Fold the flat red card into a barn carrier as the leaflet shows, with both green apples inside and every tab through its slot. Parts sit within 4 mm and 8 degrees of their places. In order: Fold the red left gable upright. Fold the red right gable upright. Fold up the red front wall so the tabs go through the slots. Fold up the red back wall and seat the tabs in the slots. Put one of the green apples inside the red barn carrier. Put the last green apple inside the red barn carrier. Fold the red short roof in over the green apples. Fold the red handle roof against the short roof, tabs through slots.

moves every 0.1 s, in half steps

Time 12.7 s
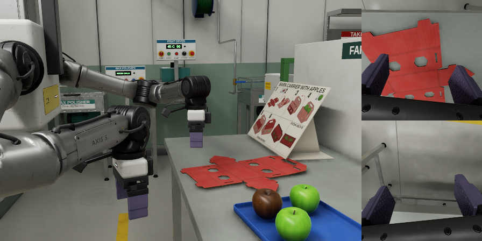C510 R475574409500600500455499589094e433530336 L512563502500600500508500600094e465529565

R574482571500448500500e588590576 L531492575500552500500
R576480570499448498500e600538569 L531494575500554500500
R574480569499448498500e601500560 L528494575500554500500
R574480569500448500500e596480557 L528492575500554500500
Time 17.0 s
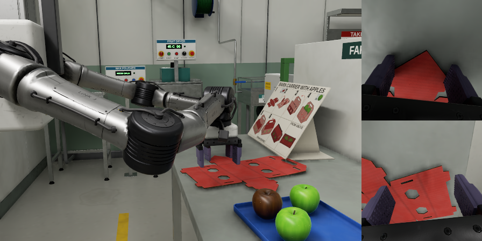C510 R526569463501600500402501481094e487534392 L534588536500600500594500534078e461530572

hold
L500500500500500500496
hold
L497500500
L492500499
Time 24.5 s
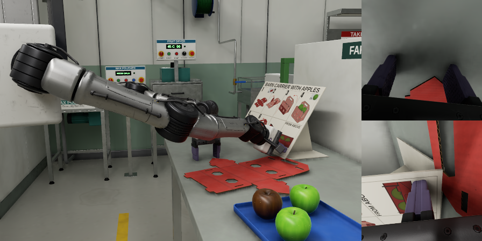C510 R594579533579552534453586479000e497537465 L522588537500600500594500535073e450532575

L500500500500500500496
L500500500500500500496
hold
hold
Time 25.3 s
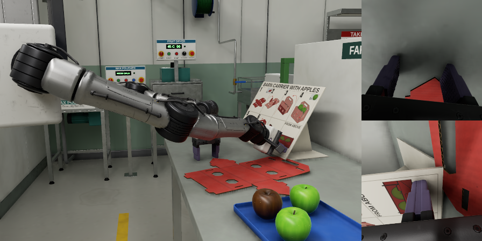C510 R594579533579552534453586479000e497537465 L522588537500600500594500535065e450532575

hold
L500500500500500500496
hold
L500500500500500500496
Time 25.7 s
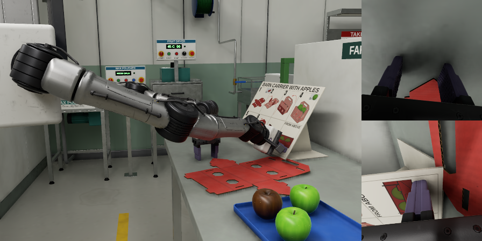C510 R594578533579552534453586479000e497537465 L522588537500600500594500535053e450532575

hold
L499500498500500500496
hold
L499502498500502500496
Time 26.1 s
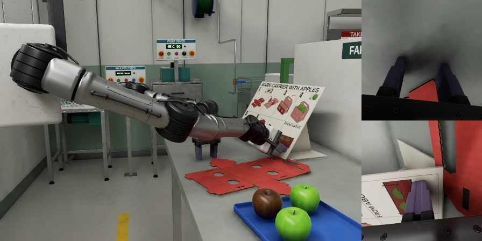C510 R594578533579552534453586479000e497537465 L522588536500600500594500535049e451532575

hold
L497500500500500500496
hold
L500500500500500500496
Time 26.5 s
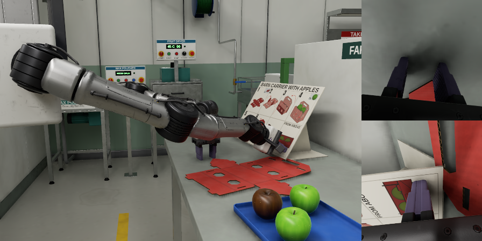C510 R594578533579552534453586479000e497537465 L522588536500600500594500535042e450532575

hold
L500500500500500500496
hold
L500500500500500500496
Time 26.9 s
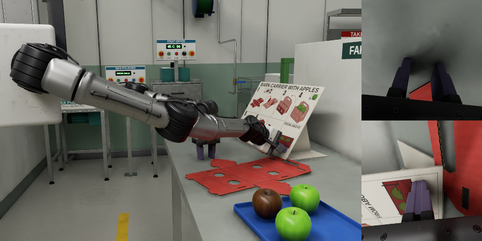C510 R594579533579552534453586479000e497537465 L522588536500600500594500535030e450532575

hold
L500500500500500500496
hold
L500500500500500500496
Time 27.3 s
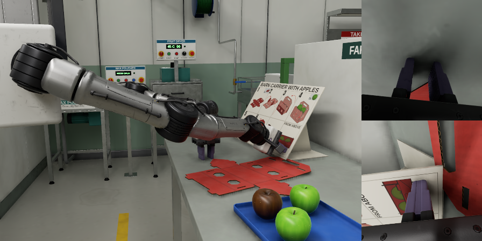C510 R594579533579552534453586479000e497537465 L522588536500600500594500535022e450532575

hold
L500500500500500500496
hold
L500500500500500500496
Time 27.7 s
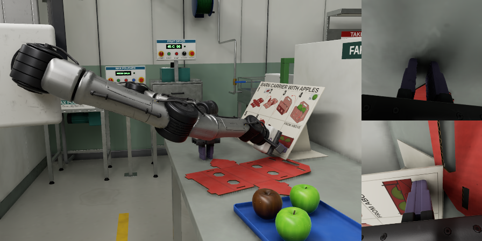C510 R594579533579552534453586479000e497537465 L522588536500600500594500535014e450532575

hold
L500500500500500500496
hold
L500500500500500500497
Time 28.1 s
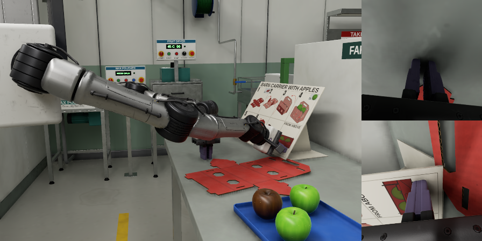C510 R594579533579552534453586479000e497537465 L522588536500600500594500535006e450532575

hold
L500500500500500500497
hold
hold
hold
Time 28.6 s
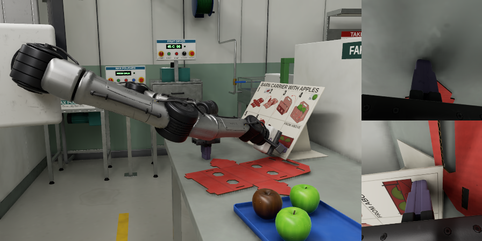C510 R594579533579552534453586479000e497537465 L522588536500600500594500535000e450532575

hold
hold
hold
hold
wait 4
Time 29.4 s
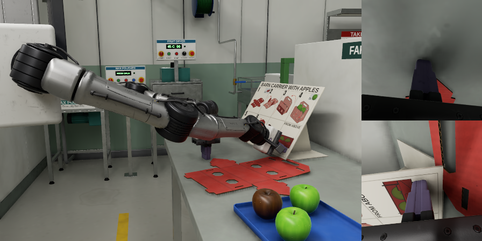C510 R594579533579552534453586479000e497537465 L522588536500600500594500535000e450532575

hold
hold
hold
hold
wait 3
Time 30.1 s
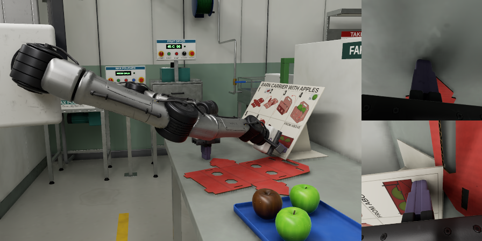C510 R594579533579552534453586479000e497537465 L522588536500600500594500535000e450532575

hold
hold
hold
hold
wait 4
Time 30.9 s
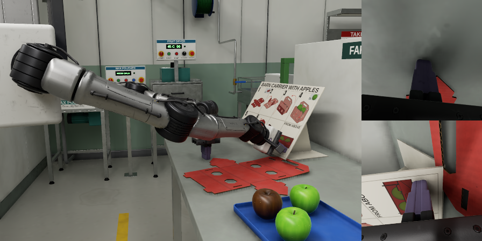C510 R594579533579552534453586479000e497537465 L522588536500600500594500535000e450532575

hold
hold
hold
hold
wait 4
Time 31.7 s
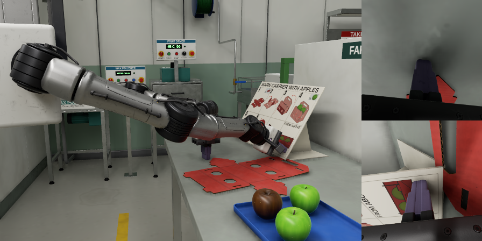C510 R594579533579552534453586479000e497537465 L522588536500600500594500535000e450532575

hold
hold
hold
hold
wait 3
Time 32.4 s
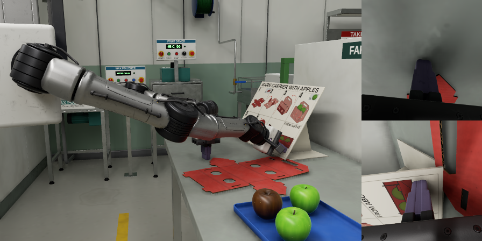C510 R594579533579552534453586479000e497537465 L522588536500600500594500535000e450532575

hold
hold
hold
hold
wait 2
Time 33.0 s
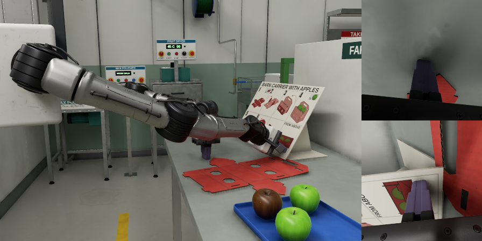C510 R594579533579552534453586479000e497537465 L522588536500600500594500535000e450532575

hold
hold
hold
hold
hold
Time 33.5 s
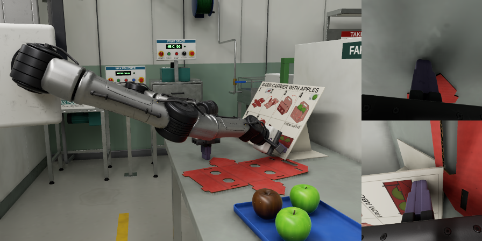C510 R594579533579552534453586479000e497537465 L522588536500600500594500535000e450532575

hold
hold
hold
hold
hold
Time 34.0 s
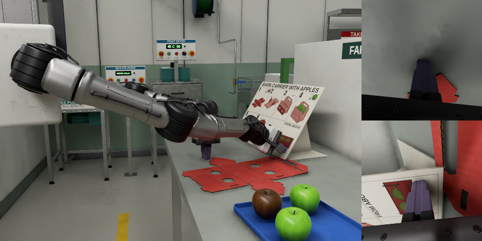C510 R594579533579552534453586479000e497537465 L522588536500600500594500535000e450532575

hold
hold
hold
hold
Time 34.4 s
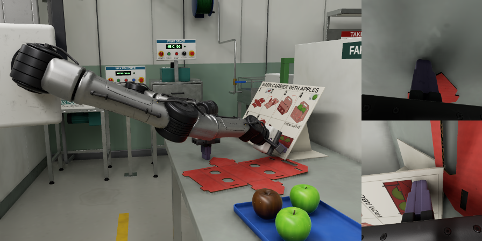C510 R594579533579552534453586479000e497537465 L522588536500600500594500535000e450532575

hold
hold
hold
hold
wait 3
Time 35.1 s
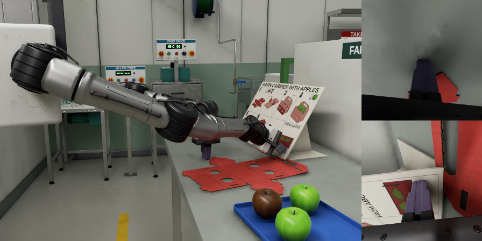C510 R594579533579552534453586479000e497537465 L522588536500600500594500535000e450532575

hold
hold
hold
hold
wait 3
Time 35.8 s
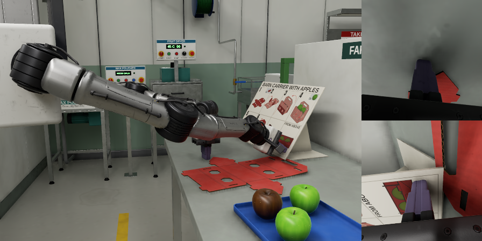C510 R594579533579552534453586479000e497537465 L522588536500600500594500535000e450532575

hold
hold
hold
hold
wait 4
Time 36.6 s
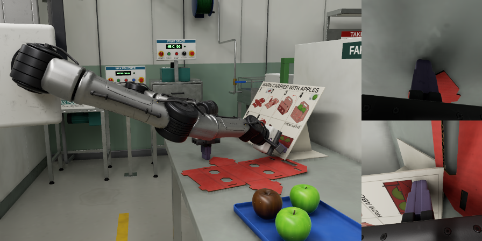C510 R594579533579552534453586479000e497537465 L522588536500600500594500535000e450532575

hold
hold
hold
hold
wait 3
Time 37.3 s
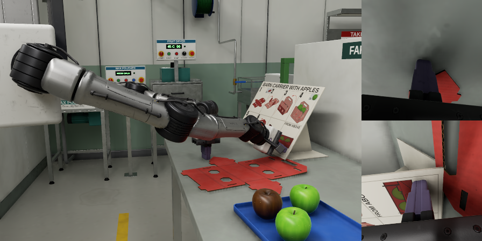C510 R594579533579552534453586479000e497537465 L522588536500600500594500535000e450532575

hold
hold
hold
hold
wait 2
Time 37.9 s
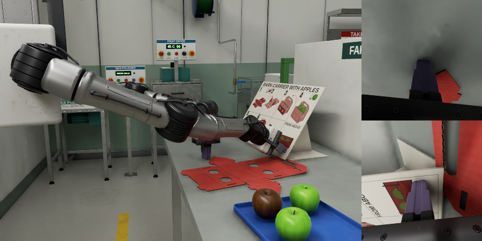C510 R594579533579552534453586479000e497537465 L522588536500600500594500535000e450532575

hold
hold
hold
hold
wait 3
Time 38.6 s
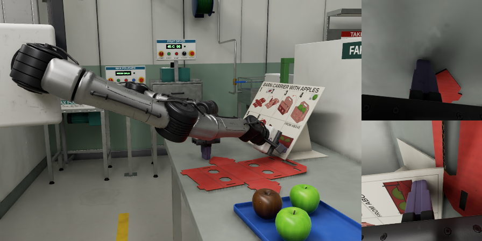C510 R594579533579552534453586479000e497537465 L522588536500600500594500535000e450532575

hold
hold
hold
hold
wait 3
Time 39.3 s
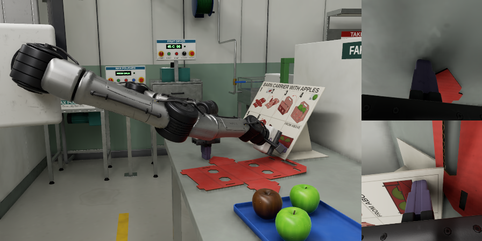C510 R594579533579552534453586479000e497537465 L522588536500600500594500535000e450532575

hold
hold
hold
hold
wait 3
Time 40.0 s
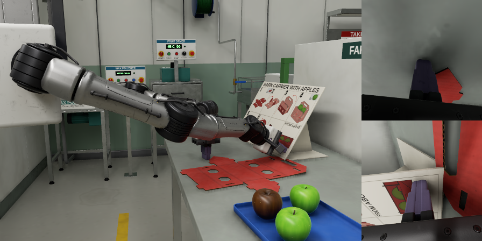C510 R594579533579552534453586479000e497537465 L522588536500600500594500535000e450532575

hold
hold
hold
hold
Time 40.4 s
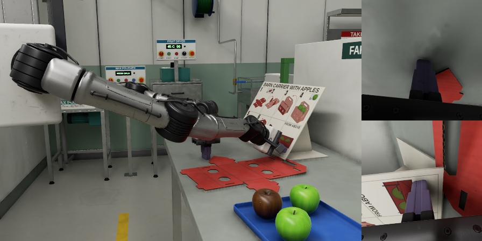C510 R594579533579552534453586479000e497537465 L522588536500600500594500535000e450532575

hold
hold
hold
hold
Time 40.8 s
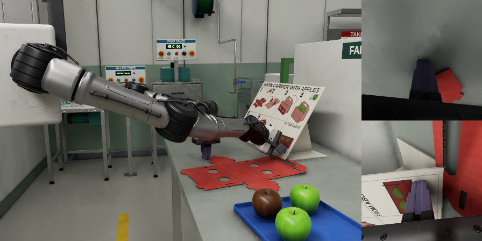C510 R594579533579552534453586479000e497537465 L522588536500600500594500535000e450532575

hold
hold
hold
hold
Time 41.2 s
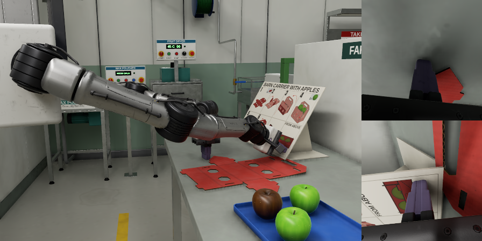C510 R594579533579552534453586479000e497537465 L522588536500600500594500535000e450532575

hold
hold
hold
hold
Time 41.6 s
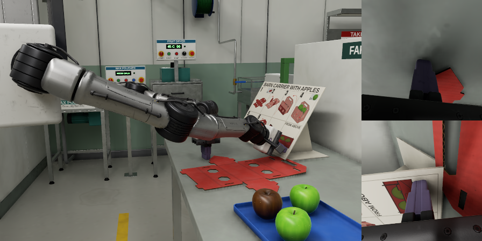C510 R594579533579552534453586479000e497537465 L522588536500600500594500535000e450532575

hold
hold
hold
hold
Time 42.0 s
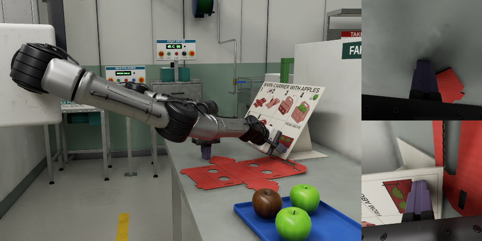C510 R594579533579552534453586479000e497537465 L522588536500600500594500535000e450532575

hold
hold
hold
hold
hold
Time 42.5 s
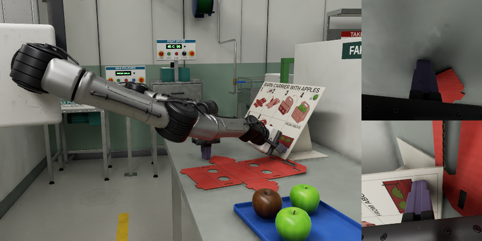C510 R594579533579552534453586479000e497537465 L522588536500600500594500535000e450532575

hold
hold
hold
hold
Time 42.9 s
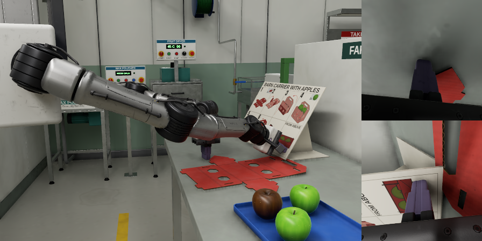C510 R594579533579552534453586479000e497537465 L522588536500600500594500535000e450532575

hold
hold
hold
hold
hold
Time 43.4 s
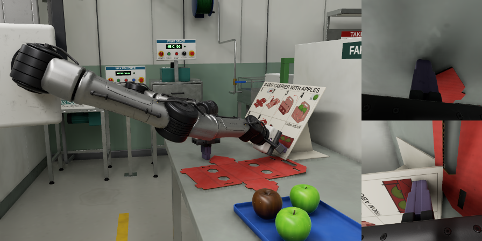C510 R594579533579552534453586479000e497537465 L522588536500600500594500535000e450532575

hold
hold
hold
hold
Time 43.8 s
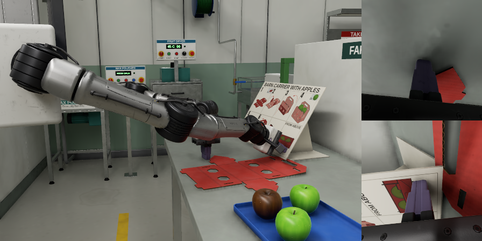C510 R594579533579552534453586479000e497537465 L522588536500600500594500535000e450532575

hold
hold
hold
hold
hold
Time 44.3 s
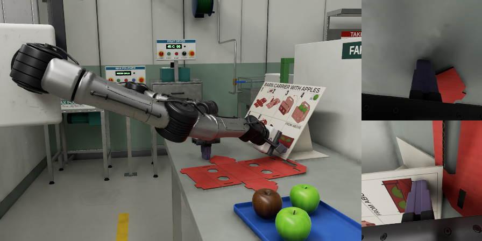C510 R594579533579552534453586479000e497537465 L522588536500600500594500535000e450532575

hold
hold
hold
hold
hold
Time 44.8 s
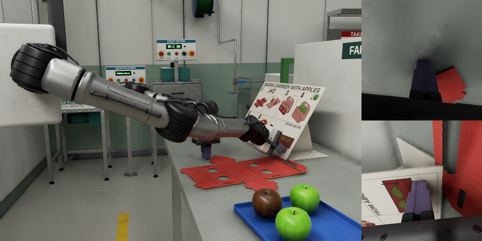C510 R594579533579552534453586479000e497537465 L522588536500600500594500535000e450532575

hold
hold
hold
hold
hold
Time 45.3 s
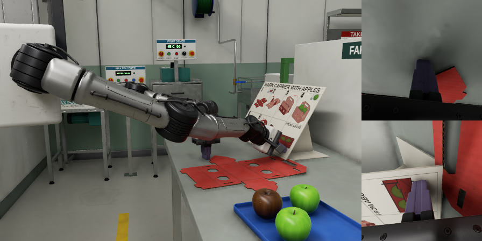C510 R594579533579552534453586479000e497537465 L522588536500600500594500535000e450532575

hold
hold
hold
hold
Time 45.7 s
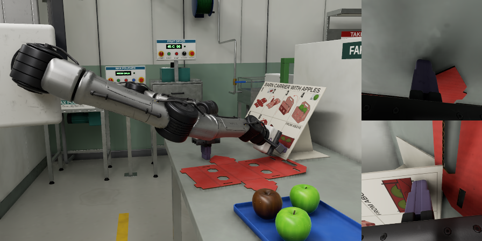C510 R594579533579552534453586479000e497537465 L522588536500600500594500535000e450532575

hold
hold
hold
hold
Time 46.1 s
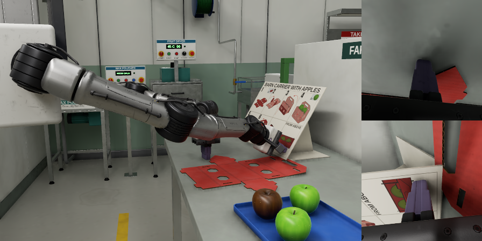C510 R594579533579552534453586479000e497537465 L522588536500600500594500535000e450532575

hold
hold
hold
hold
hold
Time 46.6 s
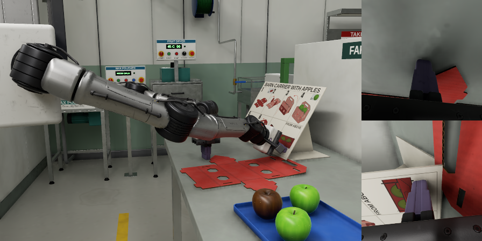C510 R594579533579552534453586479000e497537465 L522588536500600500594500535000e450532575

hold
hold
hold
hold
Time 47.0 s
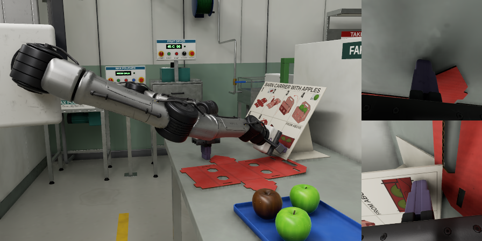C510 R594579533579552534453586479000e497537465 L522588536500600500594500535000e450532575

hold
hold
hold
hold
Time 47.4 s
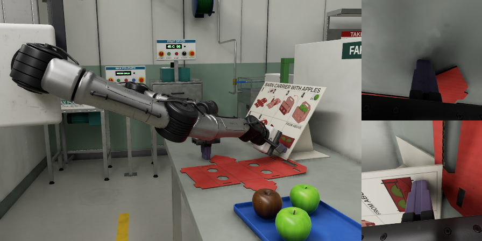C510 R594579533579552534453586479000e497537465 L522588536500600500594500535000e450532575

hold
hold
hold
hold
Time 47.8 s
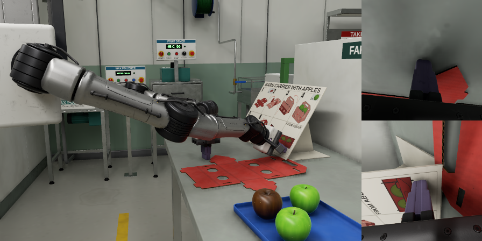C510 R594579533579552534453586479000e497537465 L522588536500600500594500535000e450532575

hold
hold
hold
hold
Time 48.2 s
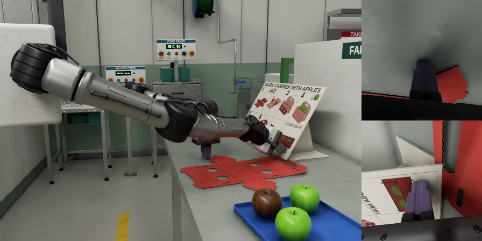C510 R594579533579552534453586479000e497537465 L522588536500600500594500535000e450532575

hold
hold
hold
hold
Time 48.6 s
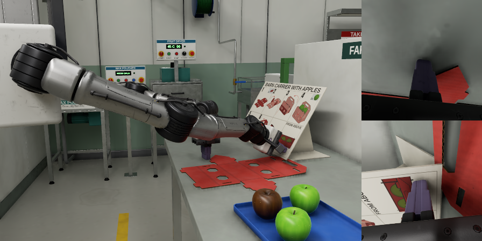C510 R594579533579552534453586479000e497537465 L522588536500600500594500535000e450532575

hold
hold
hold
hold
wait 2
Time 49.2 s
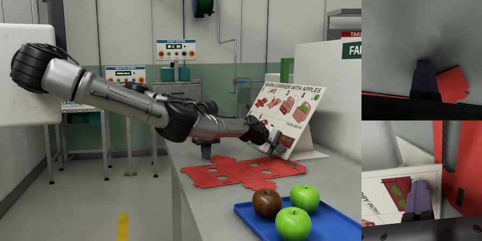C510 R594579533579552534453586479000e497537465 L522588536500600500594500535000e450532575

hold
hold
hold
hold
hold
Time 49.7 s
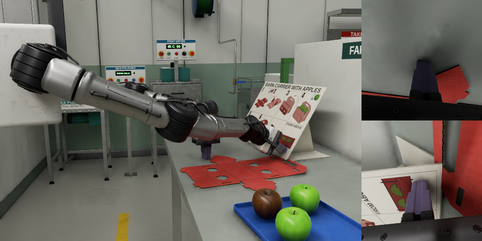C510 R594579533579552534453586479000e497537465 L522588536500600500594500535000e450532575

hold
hold
hold
hold
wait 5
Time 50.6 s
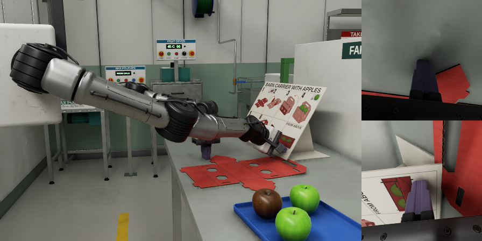C510 R594579533579552534453586479000e497537465 L522588536500600500594500535000e450532575

hold
hold
hold
hold
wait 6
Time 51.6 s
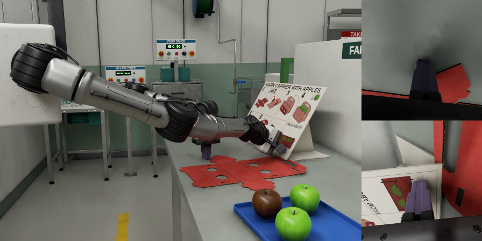C510 R594579533579552534453586479000e497537465 L522588536500600500594500535000e450532575

hold
hold
hold
hold
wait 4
